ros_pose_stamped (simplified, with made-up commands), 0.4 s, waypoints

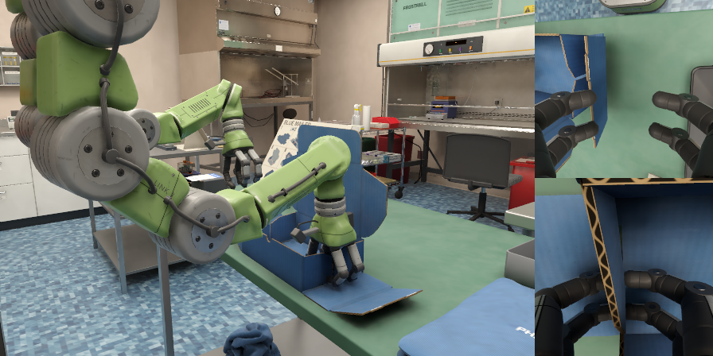R 509 -116 1, 9 0 -100, 2 100 0, 0, tips 18 -8 129, 18 7 129, -18 5 128, -18 -10 130. L 508 247 128, -1 -35 -94, 1 94 -35, 52, tips 19 34 134, 18 -34 134, -18 -34 134, -18 35 134. Base. Camera -12 -693 383, 52 83 -21, 84 -54 -1
right_pose: {position: {x: 0.5095, y: -0.1157, z: 0.0008}, orientation: {x: 0.008, y: 0.999, z: -0.001, w: 0.047}}
right_gripper: {position: 0.0000}
right_thumb: {thumb_x: 0.0182, thumb_y: -0.0076, thumb_z: 0.1291}
right_index: {index_x: 0.0184, index_y: 0.0071, index_z: 0.1288}
right_middle: {middle_x: -0.0184, middle_y: 0.0054, middle_z: 0.1285}
right_ring: {ring_x: -0.0184, ring_y: -0.0097, ring_z: 0.1296}
left_pose: {position: {x: 0.5080, y: 0.2465, z: 0.1284}, orientation: {x: -0.007, y: -0.984, z: 0.176, w: 0.001}}
left_gripper: {position: 0.0524}
left_thumb: {thumb_x: 0.0186, thumb_y: 0.0343, thumb_z: 0.1336}
left_index: {index_x: 0.0184, index_y: -0.0341, index_z: 0.1336}
left_middle: {middle_x: -0.0184, middle_y: -0.0341, middle_z: 0.1339}
left_ring: {ring_x: -0.0184, ring_y: 0.0347, ring_z: 0.1337}
base: {forward: 0.0000, left: 0.0000, turn_left: 0.000}

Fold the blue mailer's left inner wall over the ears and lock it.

right_pose: {position: {x: 0.5069, y: -0.1160, z: -0.0068}, orientation: {x: 0.007, y: 0.999, z: 0.000, w: 0.044}}
right_thumb: {thumb_x: 0.0184, thumb_y: 0.0052, thumb_z: 0.1202}
right_index: {index_x: 0.0184, index_y: -0.0108, index_z: 0.1188}
right_middle: {middle_x: -0.0184, middle_y: -0.0145, middle_z: 0.1125}
right_ring: {ring_x: -0.0184, ring_y: 0.0121, ring_z: 0.1157}
left_pose: {position: {x: 0.5068, y: 0.2504, z: 0.0977}, orientation: {x: -0.007, y: -0.971, z: 0.237, w: 0.000}}
left_gripper: {position: 0.0527}
left_thumb: {thumb_x: 0.0186, thumb_y: 0.0344, thumb_z: 0.1335}
left_index: {index_x: 0.0184, index_y: -0.0343, index_z: 0.1334}
left_middle: {middle_x: -0.0184, middle_y: -0.0339, middle_z: 0.1332}
left_ring: {ring_x: -0.0184, ring_y: 0.0349, ring_z: 0.1333}
base: {forward: 0.0001, left: 0.0000, turn_left: 0.000}
